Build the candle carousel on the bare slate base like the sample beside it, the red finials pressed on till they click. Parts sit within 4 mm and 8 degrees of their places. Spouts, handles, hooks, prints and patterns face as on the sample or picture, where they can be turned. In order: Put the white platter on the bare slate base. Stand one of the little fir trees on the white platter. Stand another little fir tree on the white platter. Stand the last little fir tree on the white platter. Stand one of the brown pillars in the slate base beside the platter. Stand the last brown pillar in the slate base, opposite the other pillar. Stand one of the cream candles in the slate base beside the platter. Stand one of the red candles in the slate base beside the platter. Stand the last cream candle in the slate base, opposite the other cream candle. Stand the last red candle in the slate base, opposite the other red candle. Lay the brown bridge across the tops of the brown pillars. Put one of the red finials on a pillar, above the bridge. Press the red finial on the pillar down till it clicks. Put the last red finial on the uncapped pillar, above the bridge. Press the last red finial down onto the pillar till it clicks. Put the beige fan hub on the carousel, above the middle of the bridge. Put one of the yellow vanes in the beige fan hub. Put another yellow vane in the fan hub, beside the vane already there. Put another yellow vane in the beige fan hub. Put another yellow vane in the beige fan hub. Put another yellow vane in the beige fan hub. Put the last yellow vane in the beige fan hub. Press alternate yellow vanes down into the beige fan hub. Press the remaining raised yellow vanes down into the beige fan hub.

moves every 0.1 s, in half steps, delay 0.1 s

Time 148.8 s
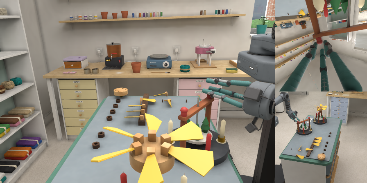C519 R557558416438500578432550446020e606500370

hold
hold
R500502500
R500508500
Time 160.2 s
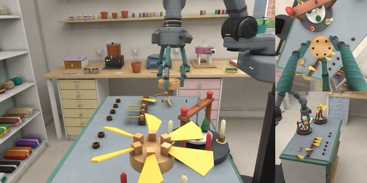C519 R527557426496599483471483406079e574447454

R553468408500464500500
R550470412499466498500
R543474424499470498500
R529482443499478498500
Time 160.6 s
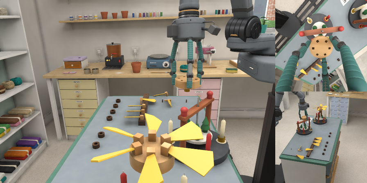C519 R539550407500599483496483401079e581446446

R520490463497486499500
R510506482497494499500
R504518495500498500500
R499516498
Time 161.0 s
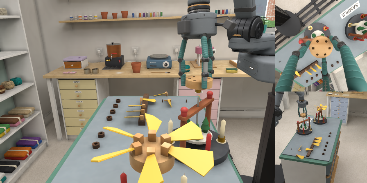C519 R543550400502598483505483402079e581447443

hold
hold
hold
hold
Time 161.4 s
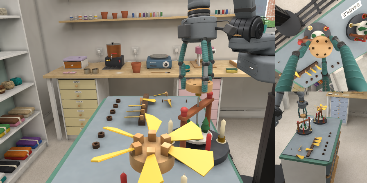C519 R543551400502599483506483402079e580447443

hold
hold
R501504502
R502510499
R502512499500498500500
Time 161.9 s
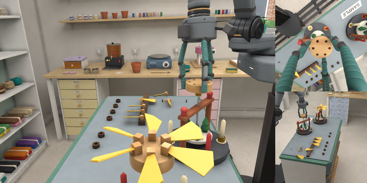C519 R543552400502599483506483402079e580447443

R502510499501498502500
R500510500
R500510500
R500512500
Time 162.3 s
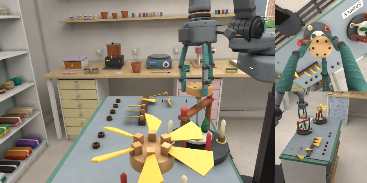C519 R543554400502599484506483402079e580448442

R500512500
R500510500
R500510500
R500510500
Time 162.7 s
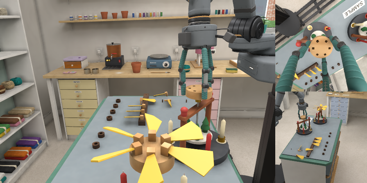C519 R543557400502599484506484402079e578448441

R500506500
R500500500
hold
hold
hold
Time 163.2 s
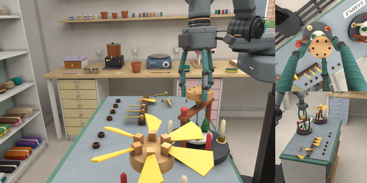C519 R543558400501599484506483402079e578449441

hold
hold
R500500500500500500517
hold
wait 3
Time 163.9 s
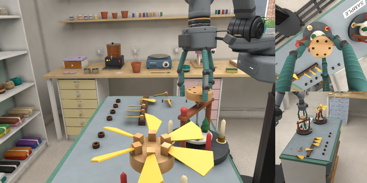C519 R543558400501599484506483402096e578449441

hold
hold
R501490502
R500480504
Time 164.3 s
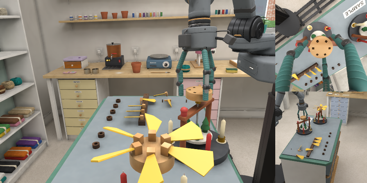C519 R543558400502599484506484402096e578448441

R499474505
R499474505
R499482503
hold
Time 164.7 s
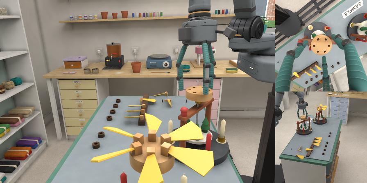C519 R543553401501599483507483402096e580447443

hold
R500500500
hold
R496496505500502500460
